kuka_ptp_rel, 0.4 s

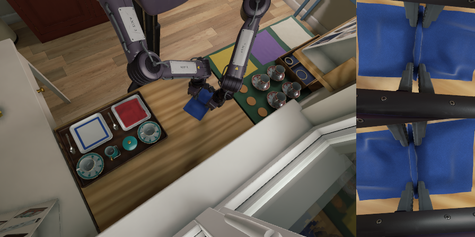R joints 61 13 -109 84 -54 -34 140, 393 7 22, 18 5 -98, 26 -97 0, 8. L joints 72 -1 -126 50 -55 17 -16, 473 29 21, -19 -5 -98, -26 97 0, 9. Torso joints 856. Base. Camera 630 -443 886, -21 30 -93, 62 78 12

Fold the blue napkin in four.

R: PTP_REL {A1 1.00, A2 0.93, A3 1.49, A4 2.56, A5 -2.72, A6 -0.38, A7 1.70}
R: GRIP(4.2)
L: PTP_REL {A1 2.06, A2 1.57, A3 1.37, A4 3.71, A5 -1.29, A6 -0.87, A7 0.95}
L: GRIP(4.5)
